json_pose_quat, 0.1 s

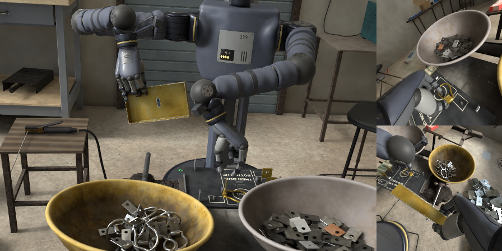R 456 -255 840, -36 24 -90, 93 8 -35, 3, tips 16 34 124, 23 52 125, 4 51 123, -13 48 120, -28 88 110. L 629 26 703, 17 -5 -98, -20 -98 1, 11, tips 15 -28 124, 15 -65 126, 6 -44 74, -10 -40 66, -22 -39 60. Base. Camera 1660 26 1296, -90 -10 -42, -14 99 6
{"right": {"position": [0.456, -0.255, 0.840], "rotation": [0.218, -0.676, -0.703, 0.040], "gripper": 0.003, "thumb": [0.016, 0.034, 0.124], "index": [0.023, 0.052, 0.125], "middle": [0.004, 0.051, 0.123], "ring": [-0.013, 0.048, 0.120], "little": [-0.028, 0.088, 0.110]}, "left": {"position": [0.629, 0.026, 0.703], "rotation": [0.016, 0.991, -0.098, 0.090], "gripper": 0.011, "thumb": [0.015, -0.028, 0.124], "index": [0.015, -0.065, 0.126], "middle": [0.006, -0.044, 0.074], "ring": [-0.010, -0.040, 0.066], "little": [-0.022, -0.039, 0.060]}, "base": [0.000, 0.000, 0.000]}

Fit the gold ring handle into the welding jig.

{"right": {"position": [0.456, -0.255, 0.841], "rotation": [0.219, -0.676, -0.703, 0.038], "gripper": 0.000, "thumb": [0.017, 0.068, 0.108], "index": [0.020, 0.038, 0.118], "middle": [0.005, 0.044, 0.120], "ring": [-0.012, 0.044, 0.118], "little": [-0.027, 0.088, 0.110]}, "left": {"position": [0.629, 0.026, 0.698], "gripper": 0.012, "middle": [0.006, -0.043, 0.074], "ring": [-0.010, -0.040, 0.065], "little": [-0.021, -0.039, 0.060]}}
